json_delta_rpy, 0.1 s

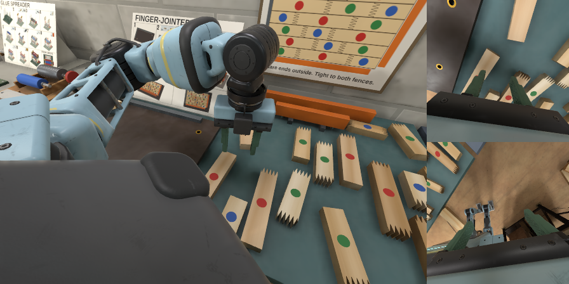R 305 -306 1158, 0 0 -100, 0 -100 0, 110. L 395 291 935, 0 0 -100, 75 -67 0, 53. Base. Head 57 44. Camera 181 69 1243, 39 61 -69, 84 -54 0

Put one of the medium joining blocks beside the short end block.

{"left": {"position": {"x": 11.1, "y": -25.5, "z": -1.2}, "rotation": {"roll": 0.2, "pitch": 0.1, "yaw": -4.3}}}
